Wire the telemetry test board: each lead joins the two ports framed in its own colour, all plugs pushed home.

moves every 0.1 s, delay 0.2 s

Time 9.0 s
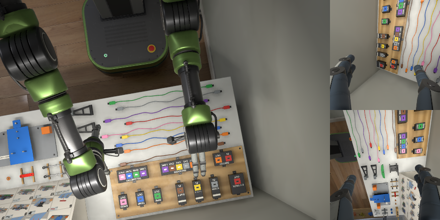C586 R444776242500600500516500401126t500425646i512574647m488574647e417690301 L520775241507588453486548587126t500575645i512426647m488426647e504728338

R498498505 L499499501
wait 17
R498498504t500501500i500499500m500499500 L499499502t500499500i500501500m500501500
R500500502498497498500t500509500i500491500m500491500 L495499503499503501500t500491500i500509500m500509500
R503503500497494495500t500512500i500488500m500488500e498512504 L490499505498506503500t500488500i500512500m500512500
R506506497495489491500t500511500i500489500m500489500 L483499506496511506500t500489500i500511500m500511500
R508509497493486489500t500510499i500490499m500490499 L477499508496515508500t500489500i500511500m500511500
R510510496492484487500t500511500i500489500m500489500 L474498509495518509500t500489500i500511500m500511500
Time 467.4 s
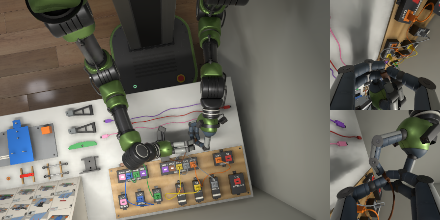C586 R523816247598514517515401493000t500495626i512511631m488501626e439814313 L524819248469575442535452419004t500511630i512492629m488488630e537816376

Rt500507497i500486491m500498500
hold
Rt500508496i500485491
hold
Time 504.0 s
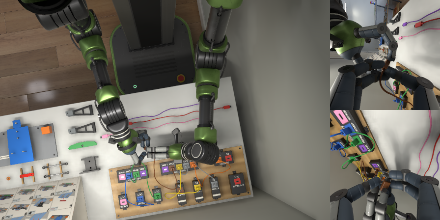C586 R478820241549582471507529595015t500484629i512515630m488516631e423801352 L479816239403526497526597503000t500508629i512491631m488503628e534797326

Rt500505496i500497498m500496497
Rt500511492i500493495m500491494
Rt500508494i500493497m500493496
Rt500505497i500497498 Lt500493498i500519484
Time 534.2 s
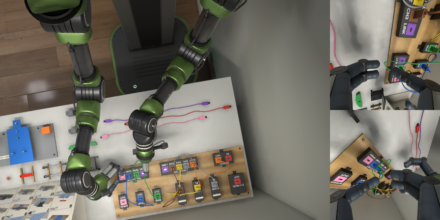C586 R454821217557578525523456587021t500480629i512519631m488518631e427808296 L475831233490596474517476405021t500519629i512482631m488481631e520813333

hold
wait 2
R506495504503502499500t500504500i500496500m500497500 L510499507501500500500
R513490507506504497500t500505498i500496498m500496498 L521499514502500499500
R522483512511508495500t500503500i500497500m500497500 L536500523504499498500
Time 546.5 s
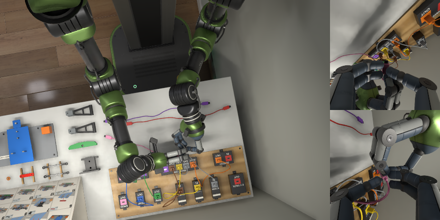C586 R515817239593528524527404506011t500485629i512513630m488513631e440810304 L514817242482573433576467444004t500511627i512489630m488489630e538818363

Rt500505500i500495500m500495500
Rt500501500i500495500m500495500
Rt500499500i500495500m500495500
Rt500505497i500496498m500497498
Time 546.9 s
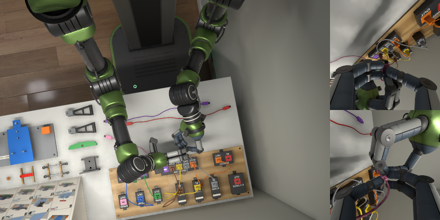C586 R515816239593528524527404506002t500490630i512511631m488507631e440810304 L514818242483573433576467444004t500511628i512490630m488490629e538818363

Rt500516488i500489493m500490493
Rt500524479i500482487m500485487
Rt500523478i500480486m500484487
R500500502t500522480i500478485m500487490
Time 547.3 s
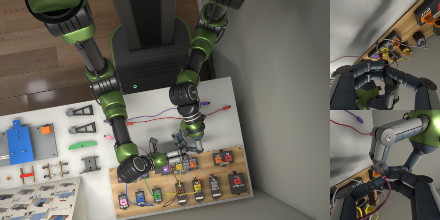C586 R515816239593528524527404506000t500493628i512510630m488501628e440810304 L514817242482572433576467444004t500511628i512490630m488490629e538818363

Rt500520483i500477485m500489492 Lm500506498
L499500500500501500500t500496498i500503499m500503499
Lt500501500i500501500m500501500
L500500500500505498500t500502500i500498500m500498500
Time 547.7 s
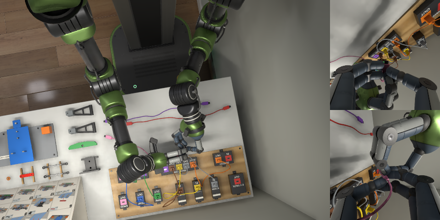C586 R515817239593528524527404506000t500494626i512511630m488498625e440810304 L514817242482572433576467444004t500511628i512490630m488490630e538818363

L502501499500510495500t500503500i500497500m500497500
L503503498499516493500t500504500i500495500m500495500
Rt500519484i500476483 L503504498499520491500
L504504498499521491500t500503501
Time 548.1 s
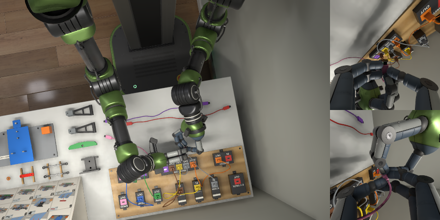C586 R515817239593528524527404506000t500495626i512511631m488498625e440810304 L514818242480573435571465439008t500513627i512487630m488488630e539817364

L504503498498522491500
L505503498498521491500
L504503498498519492500
L503502499498514494500
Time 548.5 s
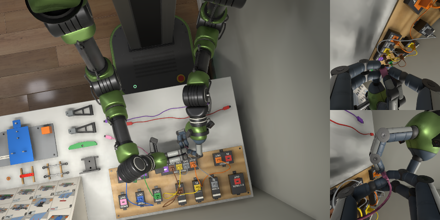C586 R516817239593528524527404506000t500495626i512511631m488498625e440810304 L515819241472575440550458424015t500516628i512484630m488485630e538817366

Rt500519485i500475481m500489492 L502501499499508496500
hold
hold
L500499501t500497501i500504501m500500501
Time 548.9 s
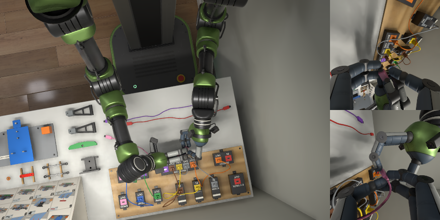C586 R516817239593528524527404506000t500495626i512511631m488497625e440810304 L516820240468576444534454418015t500516628i512484630m488484630e538817366

hold
Lt500496501i500504501
Lt500501500i500500499
Rt500519486i500475480 Lt500495496i500504497m500506497
Lt500488491i500510494m500512494
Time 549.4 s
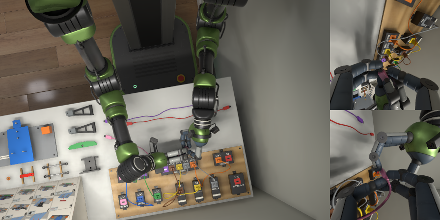C586 R516817239593528524527404506000t500495626i512511631m488497626e440810304 L516820240468576444534454418011t500513629i512488631m488483631e538817366

Lt500481484i500515490m500518489
Lt500483486i500515491m500518489
Ri500474479 Lt500487492i500508496m500518490
Lt500493498i500503500m500516492
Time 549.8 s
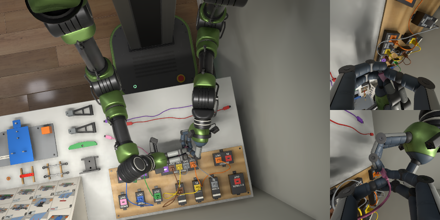C586 R516817239593528524527404506000t500496627i512511631m488498626e440810304 L516820240468576444534454418000t500505623i512497625m488485630e538817366

Lt500494499
Lt500495498i500502500m500514493
Lt500496499i500500501m500513494
Rt500518486i500473478m500488491 Lt500498500i500499501m500511494
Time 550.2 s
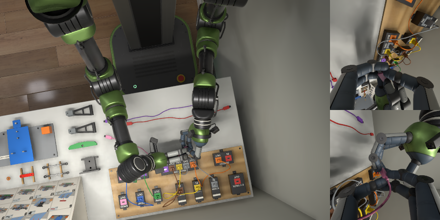C586 R516817239593528524527404506000t500496627i512511631m488498626e440810304 L516820240468576444534454418000t500505624i512498626m488485631e538817366

Lt500500501i500498501m500510495
Lt500501501i500497501m500509495
Lt500502502m500508496
Rt500515489i500477483m500490493 Lt500502502i500497502
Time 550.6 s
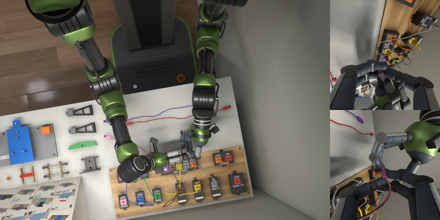C586 R516817239593528524527404506000t500496627i512511631m488497626e440810304 L516820240468576444534454418000t500506626i512497627m488484631e538817366

Rt500506497i500490495m500496498 Li500498501
Rt500499500i500500501m500501500 Lm500508495
Rt500498500i500502500m500502500 Lt500499499
Rt500497499i500503500m500502499 Lt500497499i500500501m500508496
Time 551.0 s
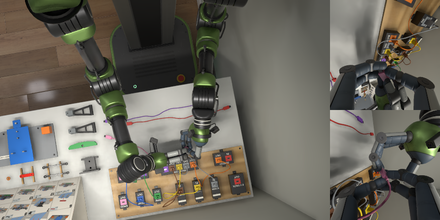C586 R515817239593528524527404506000t500495628i512511631m488498627e440810304 L516820240468576444534454418001t500508628i512495628m488485631e538817366

Rt500496499i500504499m500503499 Lm500508497
Rt500493500i500506499m500511501 Lt500496498i500501500m500508497
Rt500493502i500505499m500512503
Ri500501500m500511503 Lt500497498i500499500m500507497
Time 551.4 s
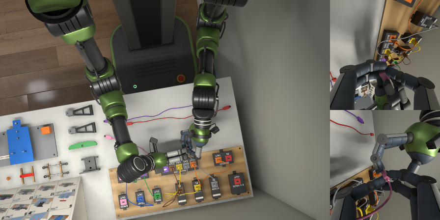C586 R515817239593528524527404506000t500492627i512515631m488501626e440810304 L516820240468576444534454418001t500509628i512495628m488486630e538817366

Rt500497502i500497500 Lt500498499i500498501m500506497
Rm500504502
Lt500499499
Rt500499500 Lm500505498
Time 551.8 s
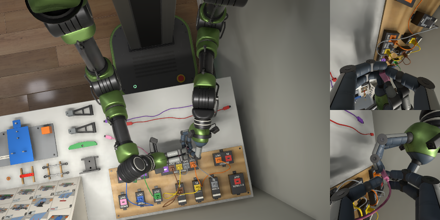C586 R515817239593528524527404506012t500485629i512516631m488513629e440810304 L516820240468576444534454418001t500509628i512495628m488486631e538817366

Lt500498499
Lt500497499
Lt500496498m500506497
hold
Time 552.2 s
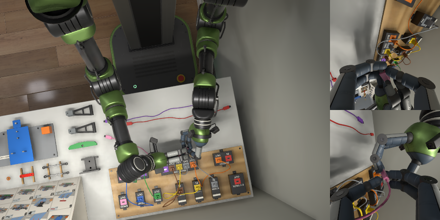C586 R515817239593528524527404506013t500484629i512515631m488514631e440810304 L516820240468576444534454418002t500509628i512495628m488486631e538817366

Lt500497498
Lt500498499
R500500501501501498500 Lm500505498
R499500502503504495500
R498501502505506492500
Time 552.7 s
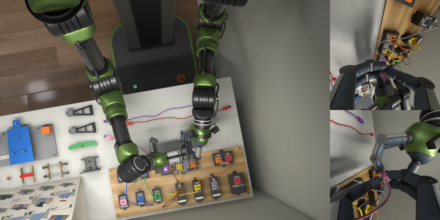C586 R515817239593528524527404506013t500484629i512515631m488514631e440810304 L516820240468576444534454418001t500509628i512495628m488486631e538817366

R497501502506507491500
R498500502505506492500
hold
hold
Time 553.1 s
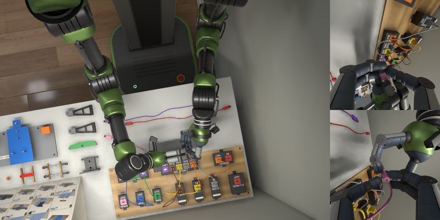C586 R515817239596520520521402500013t500484629i512515631m488514631e439812307 L516820240468576444534454418001t500509628i512495628m488486631e538817366

hold
Rt500505500i500495500m500495500
R499500501
Rt500505500i500495500m500495500
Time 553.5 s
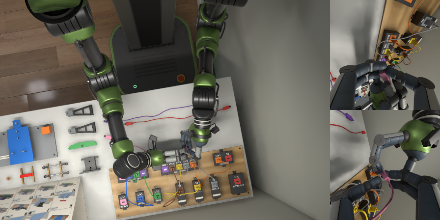C586 R515817239597516517516401497013t500484629i512515631m488514631e438812309 L516820240468576444534454418001t500509628i512495628m488486631e538817366

Rt500505500i500495500m500495500
Rt500505500i500499500m500495500
R500499501t500503500m500495500 Li500499501
Rt500508494i500492495m500494496
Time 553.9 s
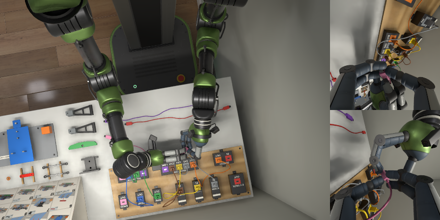C586 R515817239597516517516401497002t500490630i512510631m488508631e438812309 L516820240468576444534454418002t500509628i512494629m488486631e538817366

Rt500516485i500484489m500488490
Rt500517485i500483489 Lm500504498
Rt500515489i500482489m500491494
Rt500510494i500484490m500496498
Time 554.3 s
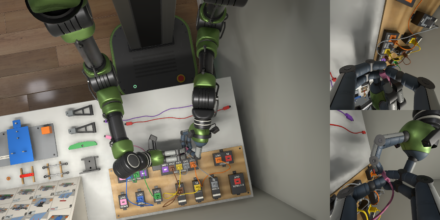C586 R515817239597516517516401497000t500494627i512511631m488501627e438812309 L516820240468576444534454418002t500509628i512494629m488486631e538817366

Rt500508496i500485491m500497499
hold
Rt500508496i500485491m500497499
hold
